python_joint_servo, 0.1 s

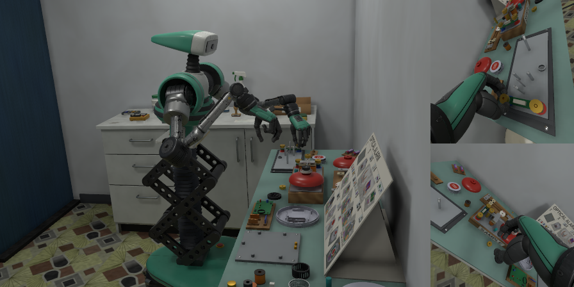R joints 14 52 22 128 59 -98 15, 429 -355 193, 0 0 -100, 100 8 0, 29, tips 15 25 124, 24 69 125, 7 70 126, -10 40 66, -22 39 59. L joints 53 36 -50 103 58 -68 -3, 519 59 47, 0 1 -100, -62 78 1, 17, tips 16 -31 124, 24 -63 125, 6 -64 125, -10 -40 63, -21 -39 57. Torso joints 239. Base. Camera 647 -1959 648, -25 93 -28, 97 24 -7
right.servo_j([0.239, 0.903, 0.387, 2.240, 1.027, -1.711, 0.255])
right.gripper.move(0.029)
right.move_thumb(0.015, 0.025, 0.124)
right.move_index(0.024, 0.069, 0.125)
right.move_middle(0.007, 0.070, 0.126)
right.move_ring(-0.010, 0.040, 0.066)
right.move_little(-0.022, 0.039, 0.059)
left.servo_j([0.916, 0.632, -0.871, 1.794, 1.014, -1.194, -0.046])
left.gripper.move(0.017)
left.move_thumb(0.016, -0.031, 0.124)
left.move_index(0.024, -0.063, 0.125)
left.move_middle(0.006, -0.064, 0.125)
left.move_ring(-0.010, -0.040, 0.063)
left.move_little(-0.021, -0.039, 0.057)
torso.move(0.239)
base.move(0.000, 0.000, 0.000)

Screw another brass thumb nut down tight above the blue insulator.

right.servo_j([0.239, 0.904, 0.385, 2.238, 1.027, -1.710, 0.254])
right.gripper.move(0.030)
right.move_thumb(0.014, 0.024, 0.125)
right.move_index(0.024, 0.068, 0.125)
right.move_middle(0.007, 0.070, 0.125)
right.move_little(-0.021, 0.039, 0.059)
left.servo_j([1.017, 0.561, -0.880, 1.546, 1.403, -1.305, -0.730])
left.gripper.move(0.002)
left.move_thumb(0.015, -0.039, 0.122)
left.move_index(0.023, -0.059, 0.124)
left.move_middle(0.006, -0.061, 0.124)
left.move_ring(-0.010, -0.041, 0.061)
left.move_little(-0.020, -0.040, 0.055)
